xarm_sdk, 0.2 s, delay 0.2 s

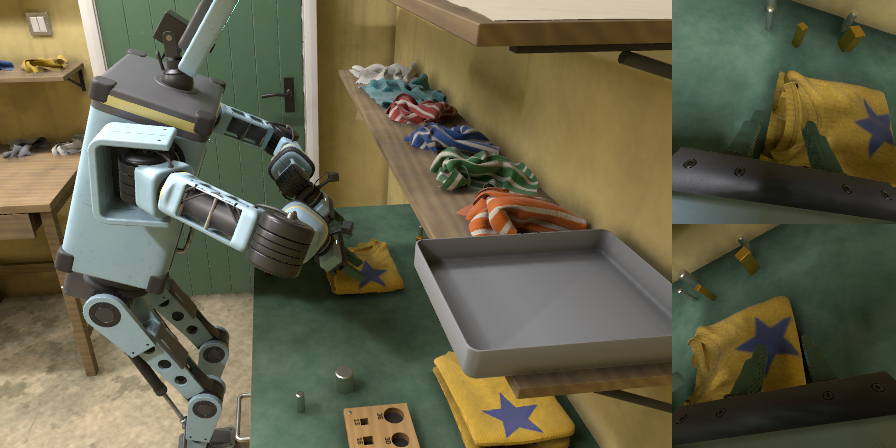R 491 -151 874, 70 14 -70, 1 -98 -18, 44. L 486 61 872, 69 -7 -72, -5 -100 6, 51. Base. Camera 314 -1265 1600, 9 88 -47, 99 -11 0
right.set_servo_cartesian([490.7, -150.5, 874.5, -165.2, -43.7, -9.8])
right.set_gripper_position(340)
left.set_servo_cartesian([486.3, 60.9, 872.4, 175.4, -44.1, 0.6])
left.set_gripper_position(395)
base.move(0.0, 0.0, 0.0)

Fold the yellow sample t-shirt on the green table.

right.set_servo_cartesian([491.1, -150.4, 872.6, -165.0, -43.7, -10.0])
left.set_servo_cartesian([489.4, 58.8, 868.8, 171.9, -44.1, 5.3])
base.move(0.0, -0.2, 0.0)
